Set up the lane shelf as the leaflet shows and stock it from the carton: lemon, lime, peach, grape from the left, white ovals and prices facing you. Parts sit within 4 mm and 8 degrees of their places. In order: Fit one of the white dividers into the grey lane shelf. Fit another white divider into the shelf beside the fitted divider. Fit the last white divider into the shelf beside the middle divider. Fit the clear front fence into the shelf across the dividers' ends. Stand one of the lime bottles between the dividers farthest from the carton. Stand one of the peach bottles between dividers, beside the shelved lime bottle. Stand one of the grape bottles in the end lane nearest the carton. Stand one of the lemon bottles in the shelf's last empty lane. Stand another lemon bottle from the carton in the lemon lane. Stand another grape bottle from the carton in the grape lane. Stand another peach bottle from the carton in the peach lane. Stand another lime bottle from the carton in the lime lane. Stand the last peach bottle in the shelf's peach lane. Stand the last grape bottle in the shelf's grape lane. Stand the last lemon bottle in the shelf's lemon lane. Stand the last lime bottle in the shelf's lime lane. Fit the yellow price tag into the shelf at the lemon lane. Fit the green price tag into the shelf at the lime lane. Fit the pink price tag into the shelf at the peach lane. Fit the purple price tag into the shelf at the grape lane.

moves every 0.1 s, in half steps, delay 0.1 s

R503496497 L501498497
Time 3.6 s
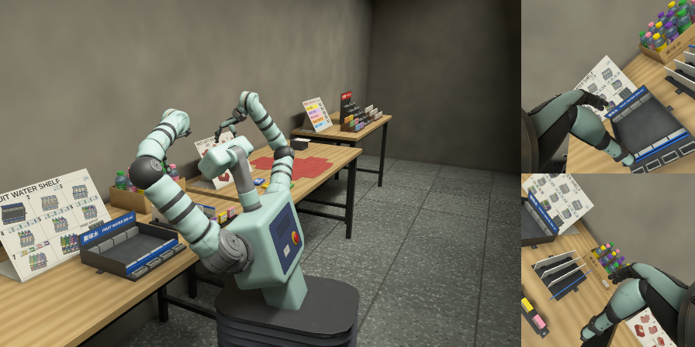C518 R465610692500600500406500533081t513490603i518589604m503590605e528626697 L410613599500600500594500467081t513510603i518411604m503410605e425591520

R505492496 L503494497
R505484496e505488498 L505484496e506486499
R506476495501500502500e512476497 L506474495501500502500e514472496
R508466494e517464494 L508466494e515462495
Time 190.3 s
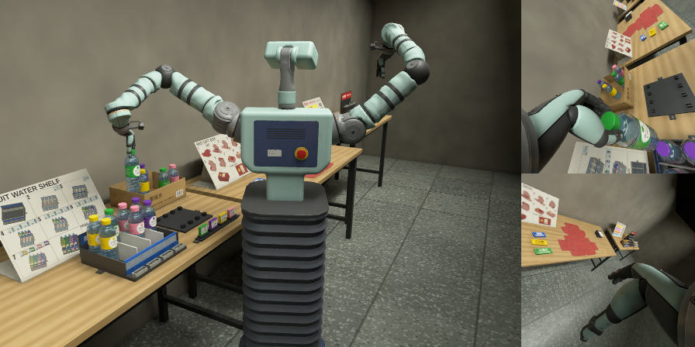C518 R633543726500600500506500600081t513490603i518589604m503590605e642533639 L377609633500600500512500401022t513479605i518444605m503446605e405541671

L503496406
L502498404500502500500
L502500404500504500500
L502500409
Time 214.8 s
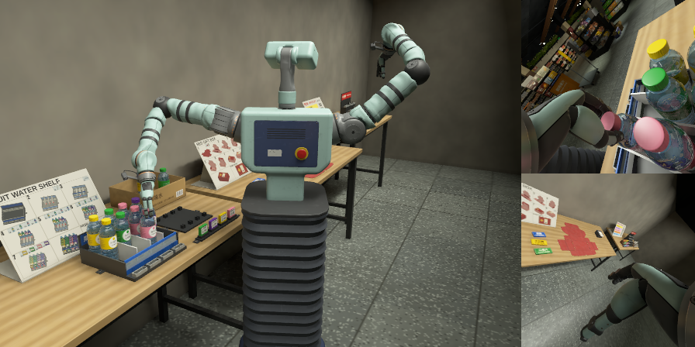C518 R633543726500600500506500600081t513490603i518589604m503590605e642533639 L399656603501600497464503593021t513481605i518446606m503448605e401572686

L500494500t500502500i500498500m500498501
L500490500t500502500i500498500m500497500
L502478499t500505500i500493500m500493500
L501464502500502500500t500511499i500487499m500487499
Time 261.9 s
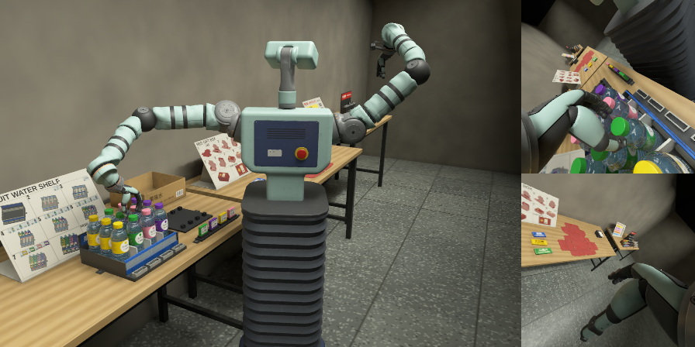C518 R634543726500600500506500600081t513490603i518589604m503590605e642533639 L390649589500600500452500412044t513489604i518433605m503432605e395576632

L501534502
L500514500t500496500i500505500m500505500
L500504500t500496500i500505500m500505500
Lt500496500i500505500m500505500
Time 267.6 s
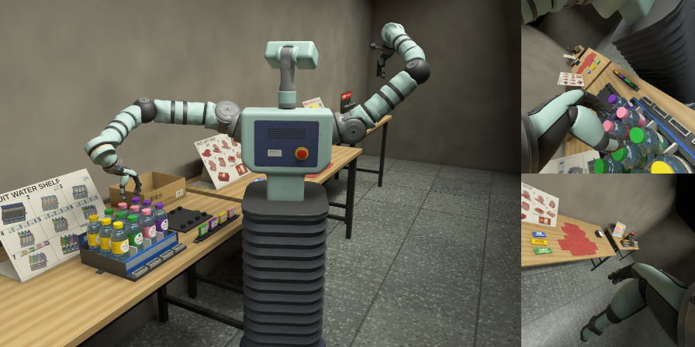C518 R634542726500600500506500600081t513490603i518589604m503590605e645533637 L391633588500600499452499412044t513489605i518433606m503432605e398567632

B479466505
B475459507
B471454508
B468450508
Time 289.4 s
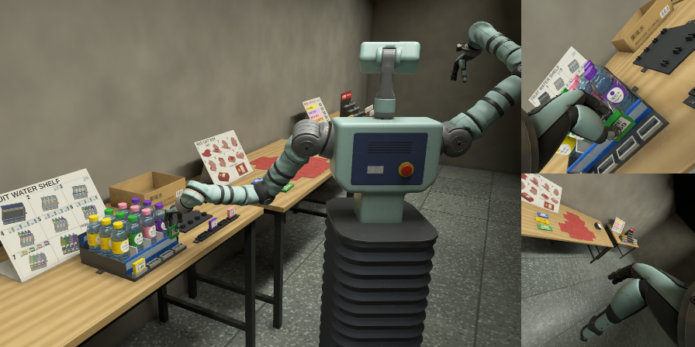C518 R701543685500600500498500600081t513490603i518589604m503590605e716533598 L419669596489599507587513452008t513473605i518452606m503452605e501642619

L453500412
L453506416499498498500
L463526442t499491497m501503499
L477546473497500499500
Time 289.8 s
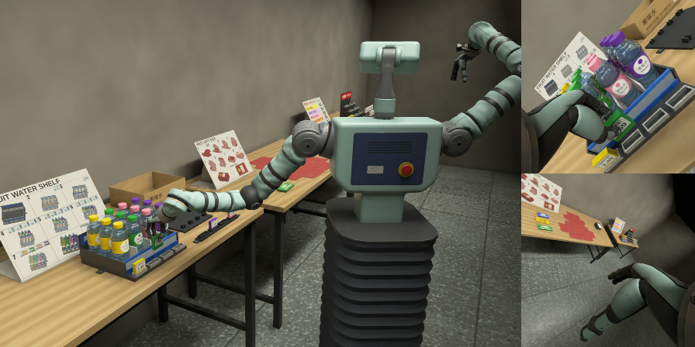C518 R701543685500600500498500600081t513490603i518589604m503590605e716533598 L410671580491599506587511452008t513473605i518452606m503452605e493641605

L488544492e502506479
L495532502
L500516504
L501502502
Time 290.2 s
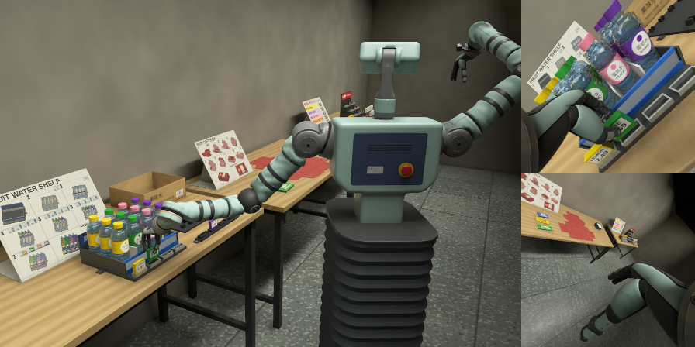C518 R701543685500600500498500600081t513490603i518589604m503590605e716533598 L407680578491599505587510452008t512473604i518452606m504452606e492641599

hold
hold
hold
hold
Lt501491497
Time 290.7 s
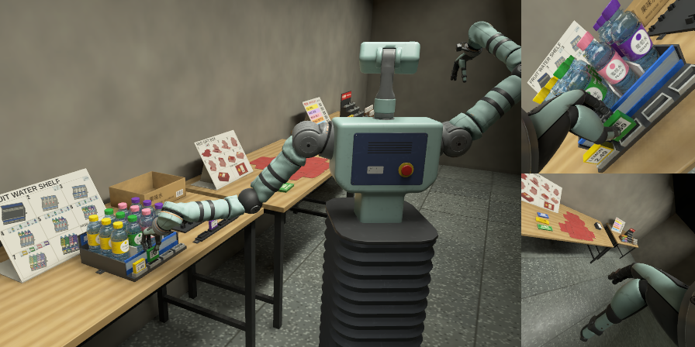C518 R701543685500600500498500600081t513490603i518589604m503590605e716533598 L407680578491599505587511452008t512473604i518452606m504452606e492642599

hold
hold
hold
hold
L503496501
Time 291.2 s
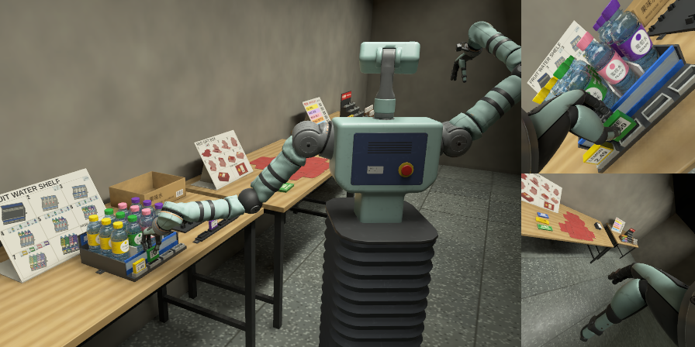C518 R701543685500600500498500600081t513490603i518589604m503590605e716533598 L407680578491599505587511452008t512473604i518452606m504452606e492642599

hold
hold
hold
L501502502497498499500
L499506503497496499500
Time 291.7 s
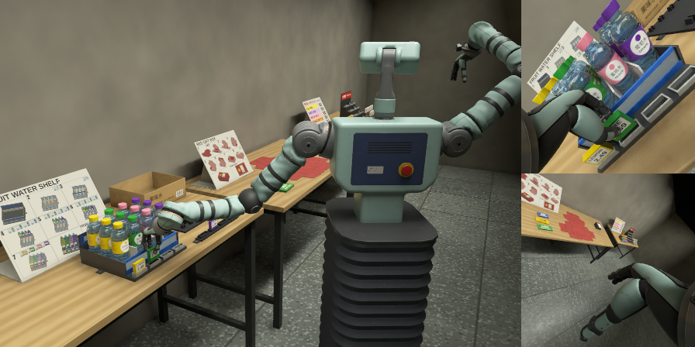C518 R701543685500600500498500600081t513490603i518589604m503590605e716533598 L408680578491599505587510452008t512473604i518452606m504452606e493642599

L499508503
L500508500
L502510499
L502512499
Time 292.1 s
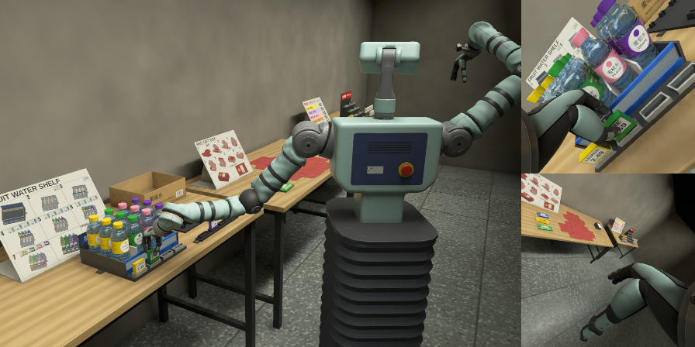C518 R701543685500600500498500600081t513490603i518589604m503590605e716533598 L407683579491600504588509454008t512473604i518452606m504452606e493642599

L500510500
L500506500t502491498
hold
hold
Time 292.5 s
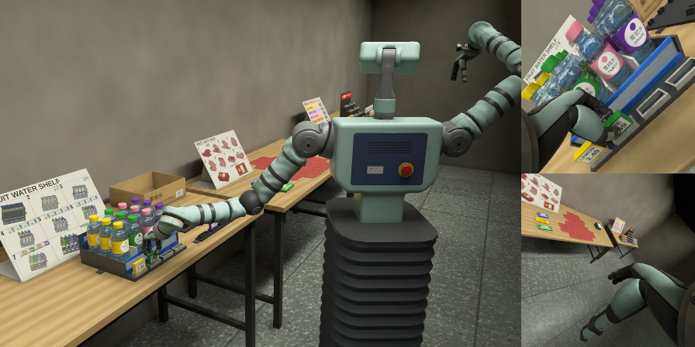C518 R701543685500600500498500600081t513490603i518589604m503590605e716533598 L407685578491600504588510454008t513473604i518452606m504452606e494643598

hold
L503498501t501493498i500504499m500503499
Lt500498500i500501500m500501500
L502498499t500501500i500499500m500499500
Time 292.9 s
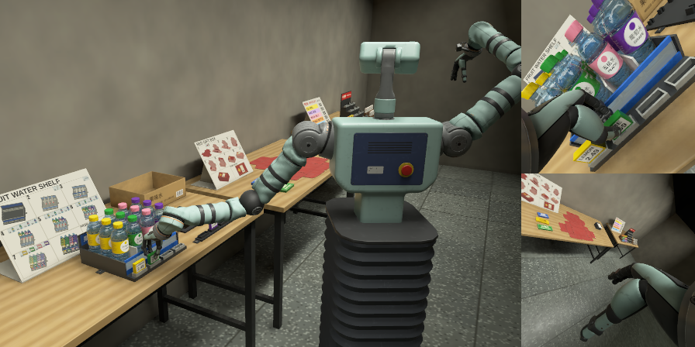C518 R701543685500600500498500600081t513490603i518589604m503590605e716533598 L407685578491600504588510454008t513473605i518452606m504452606e494643598

L504496498t500501500i500499500m500499500
L504494498t500502500i500498500m500498500
L502492499t500502500i500497500m500497500
L502480499t500505500i500493500m500493500
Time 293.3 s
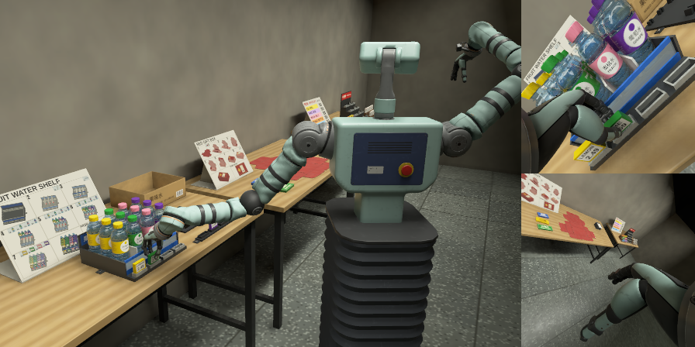C518 R701543685500600500498500600081t513490603i518589604m503590605e716533598 L408685578491600504588509453012t512475605i518450606m504450606e494643598

L503466503t500506499i500491499m500491499
L514456522t500504499m500493499
L526454547t500502500e515498561
L539468570501500502500m500499500e530502576
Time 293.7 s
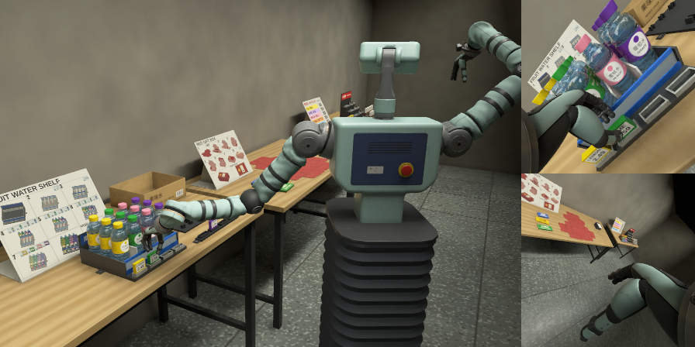C518 R701543685500600500498500600081t513490603i518589604m503590605e716533598 L410677582491600504588510454026t512480604i518442605m504442605e495643606

L550484585e548508581
L552494590e557508577
L553498592e564504572
L553498592503500501500e568500566
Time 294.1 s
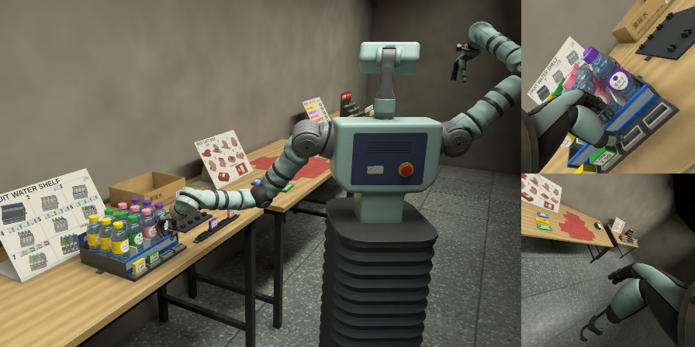C518 R701543685500600500498500600081t513490603i518589604m503590605e716533598 L420674600490599504588511454027t512480605i518441605m504441605e508644623

L552500589e570498561
L552500590501502502500e570496556
L551498591
L551498591
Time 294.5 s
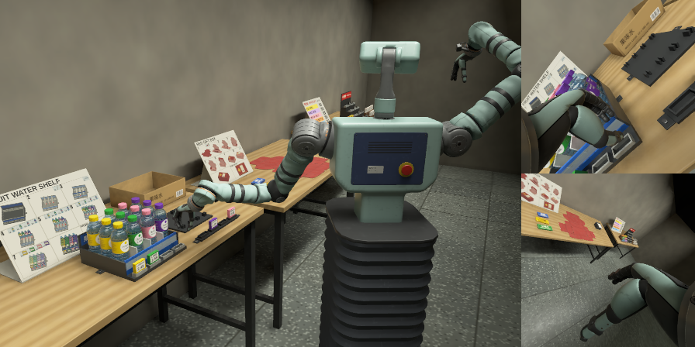C518 R701543685500600500498500600081t513490603i518589604m503590605e716533598 L432675621488599504588513454027t512480605i518441605m504441605e524643636

L552500589503500501500
L552500589
L552498589503502501500e569474536
L552498589e565454550
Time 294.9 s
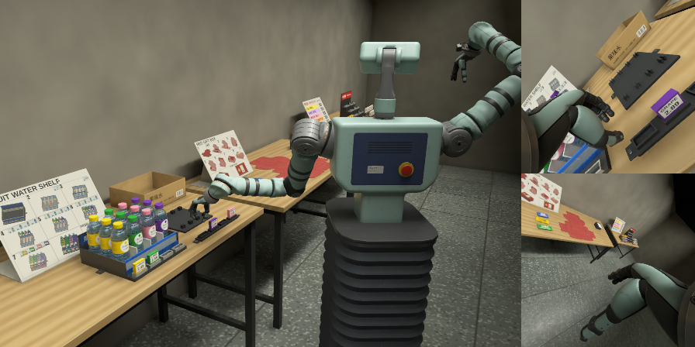C518 R701543685500600500498500600081t513490603i518589604m503590605e716533598 L443675641487599505587514454027t512480605i518441605m504441605e540639644

L550498589503500501500e560438558
L550498589e555428558
L552498589e551424554
L552498589501500502500e547422545
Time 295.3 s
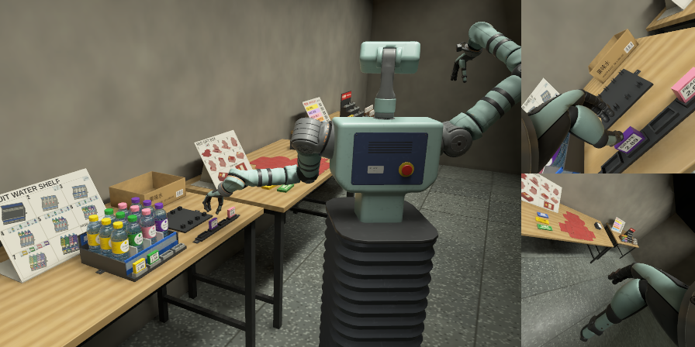C518 R701543685500600500498500600081t513490603i518589604m503590605e716533598 L455675661486599507587515454027t512480605i518441605m504441605e552624656

L551500587e539424537
L546504580e529434529
L538512568500502500500e518448520
L524518544501502502500e506470513
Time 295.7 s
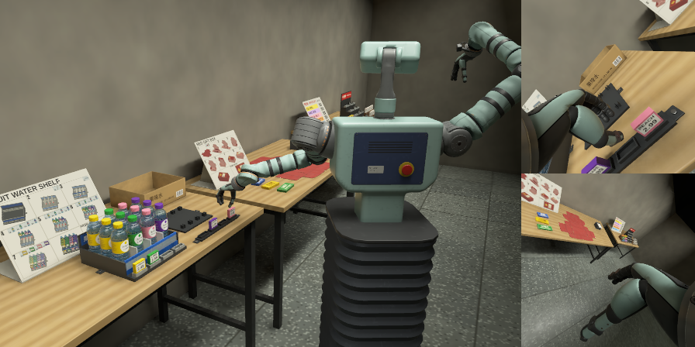C518 R701543685500600500498500600081t513490603i518589604m503590605e716533598 L466676680485599507587517453027t512480605i518441605m504441605e559610662

L512522521e499488507
L502516505e495498502
hold
hold
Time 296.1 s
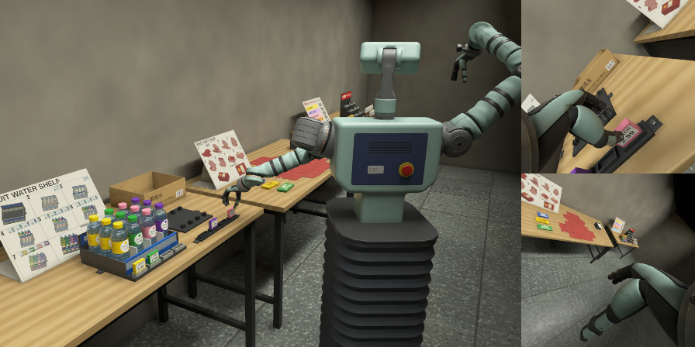C518 R701543685500600500498500600081t513490603i518589604m503590605e716533598 L468680685484598508587517453027t512480605i518441605m504441605e559609663

L499498498
hold
hold
hold
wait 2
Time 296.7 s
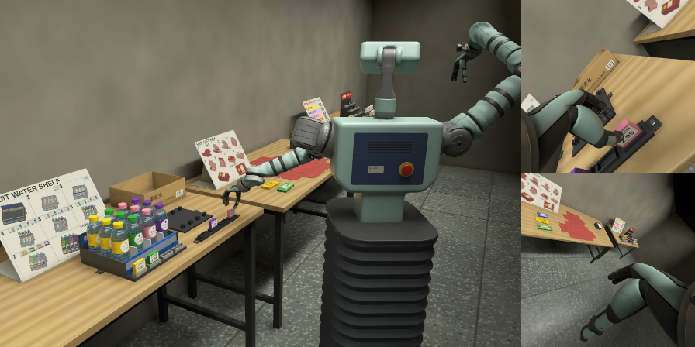C518 R701543685500600500498500600081t513490603i518589604m503590605e716533598 L468680685484598508587517453027t512480605i518441605m504441605e559609663

L496498495
hold
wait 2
L500502496
L501502493e496498502
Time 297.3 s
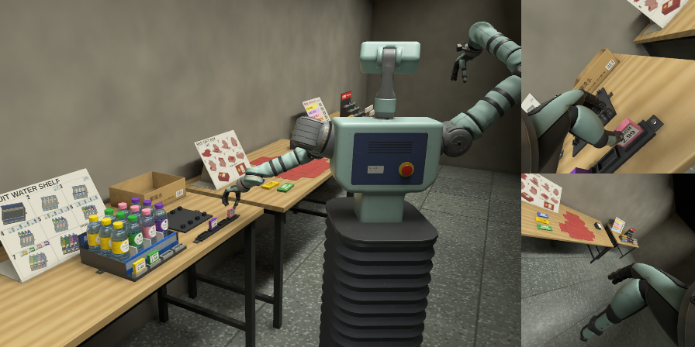C518 R701543685500600500498500600081t513490603i518589604m503590605e716533598 L468680685484598508587517453027t512480605i518441605m504441605e559609663

L499500494
hold
hold
hold
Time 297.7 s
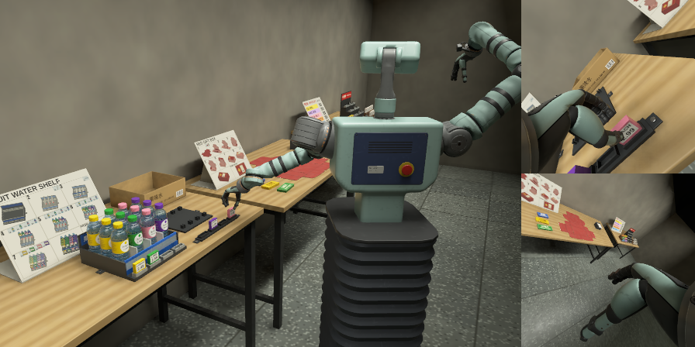C518 R701543685500600500498500600081t513490603i518589604m503590605e716533598 L468681684484598508587517453027t512480605i518441605m504441605e558608663

L499514498t501494500i500504501m500505500e492504502
L499530498e487508500
L498524496t500494500i500504500m500505500e487506500
L498512496t500495500i499507500m500505500e492500502
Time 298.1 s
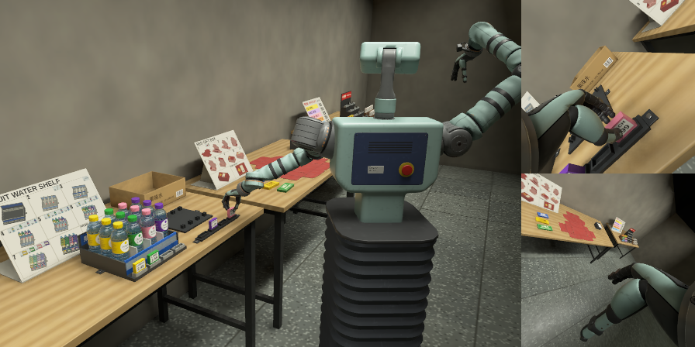C518 R701543685500600500498500600081t513490603i518589604m503590605e716533598 L468685684484598508587517453018t513475605i518444606m504446605e556609663

L498506496t500495500i500507500m500505500
Lt500495500i500506500m500505500
Li500507500m500505500
Lt500497499i500503499m500501499
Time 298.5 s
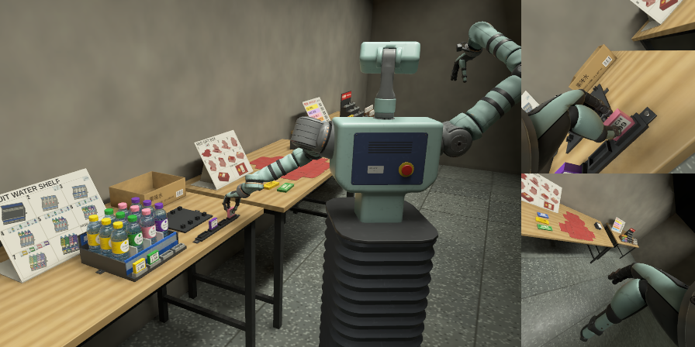C518 R701543685500600500498500600081t513490603i518589604m503590605e716533598 L468686684484598508587517453010t513472605i518450606m504450606e556609663

Lt501492498i499505498m500501499
Lt501489496i499506497m500501498
Lm500502499
Li500507498m500504499
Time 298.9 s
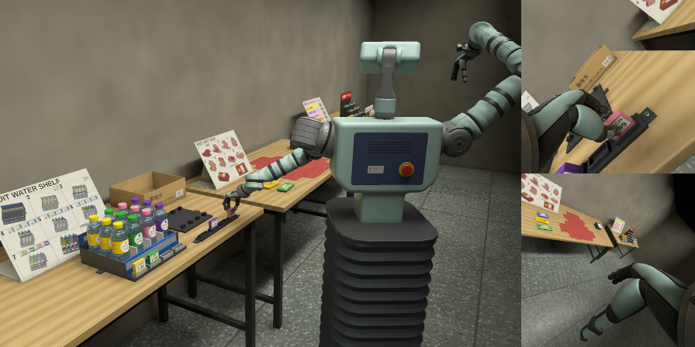C518 R701543685500600500498500600081t513490603i518589604m503590605e716533598 L468686684485598508587517453008t513471605i517451606m504450605e556609663

hold
hold
L499480498e498478510
L497458499e494452520
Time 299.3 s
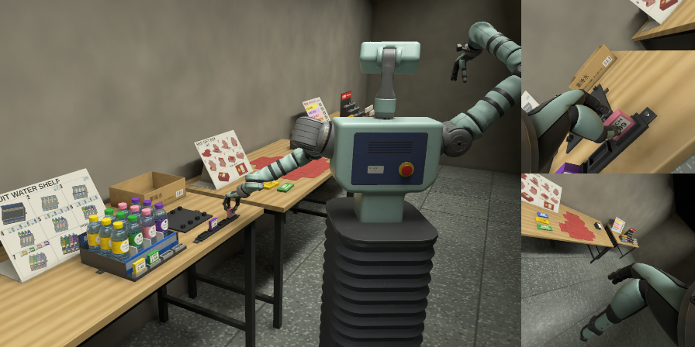C518 R701543685500600500498500600081t513490603i518589604m503590605e716533598 L468684684484598508586518453008t513472605i518451606m504451605e556608664

L497434497e494430525
L494422487499500498500e492426521
L476440458
L460466428499500498500
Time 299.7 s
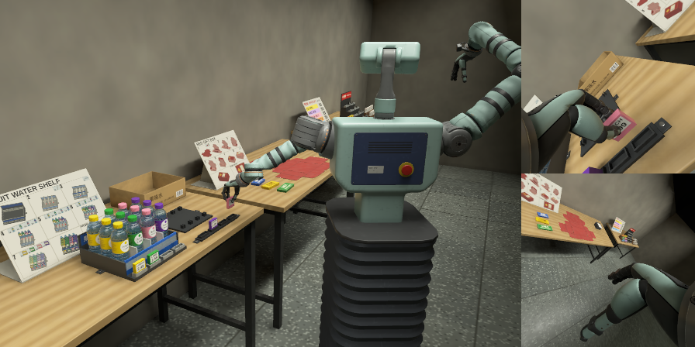C518 R701543685500600500498500600081t513490603i518589604m503590605e716533598 L466671680485599508587517453008t513472605i518452606m504451605e554595668

L452486414
L448494410499500498500e437516502
L447498408e427516498
L448500410499500498500e426524492
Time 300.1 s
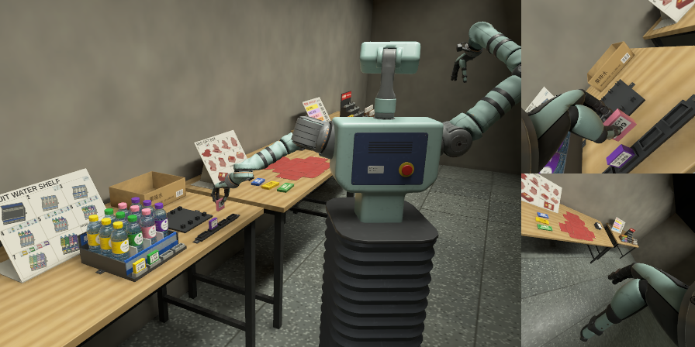C518 R701543685500600500498500600081t513490603i518589604m503590605e716533598 L455669661486599507587516453008t513472605i518452606m504451605e541598669

L448498410499500498500e434546482
L449498409e445570470
L451498408499498498500e440566466
L451498408
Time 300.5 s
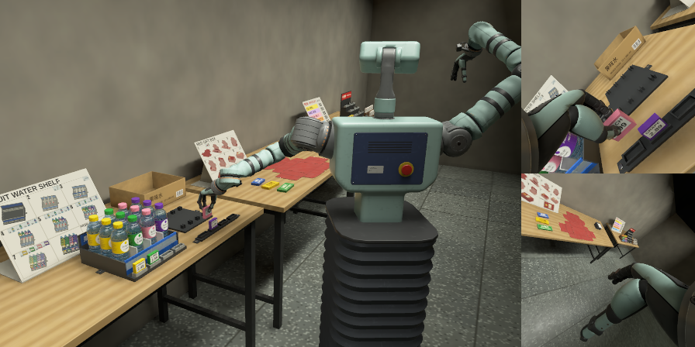C518 R701543685500600500498500600081t513490603i518589604m503590605e716533598 L444669641487599507587514453008t513472605i518452606m504451605e526611663

L449498409499500498500
L448498410
L449498409
L451496408499500498500
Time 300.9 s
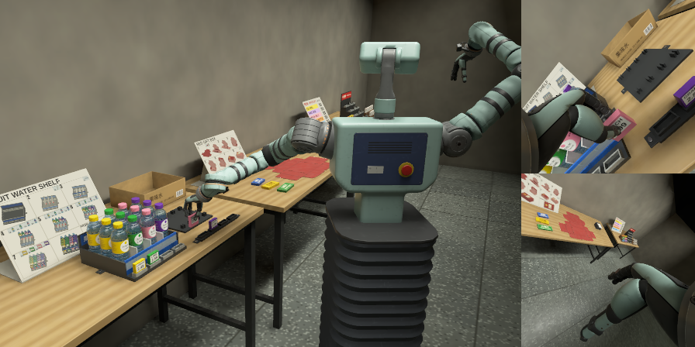C518 R701543685500600500498500600081t513490603i518589604m503590605e716533598 L433669621488599506587513453008t513472605i518452606m504451605e508616653

L452496410e422508441
L450496411e428510434
L449498409e445532422
L454504413e465556413
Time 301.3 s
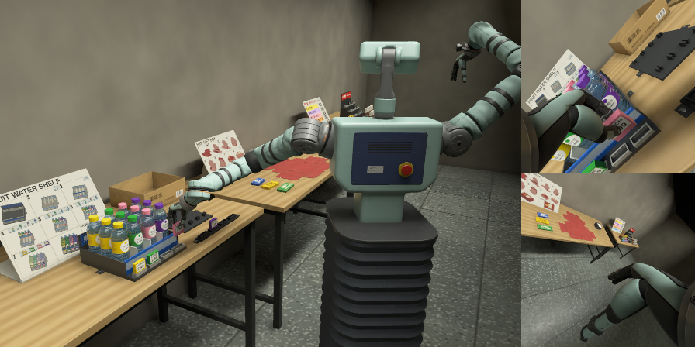C518 R701543685500600500498500600081t513490603i518589604m503590605e716533598 L423669603489599506587512452008t513472605i518452606m504451605e495618643

L464526440499498498500e493566422
L475548470e515568436
L487546491498500501500e523556454
L496532502e523542469
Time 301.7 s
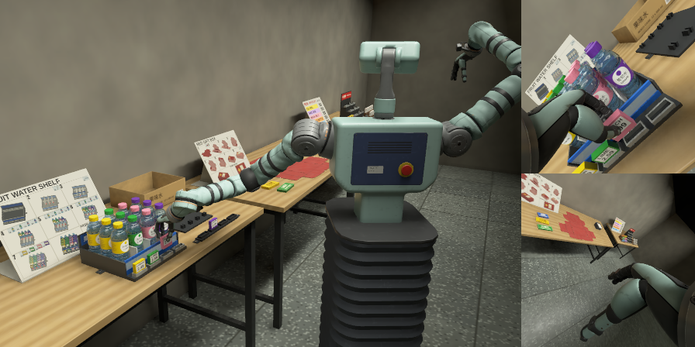C518 R701543685500600500498500600081t513490603i518589604m503590605e716533598 L415678592491599505587510452008t513472605i518452606m504451605e493633623

L500516504e515524484
Le506508495
hold
hold
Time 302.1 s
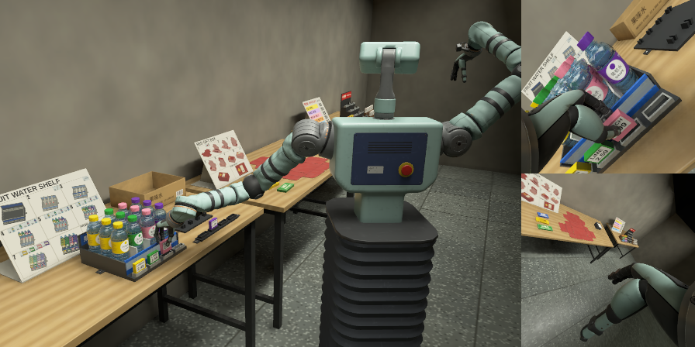C518 R701543685500600500498500600081t513490603i518589604m503590605e716533598 L415680593490599505587511452008t513472605i518452606m504451605e495636621

hold
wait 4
L503496501
hold
hold
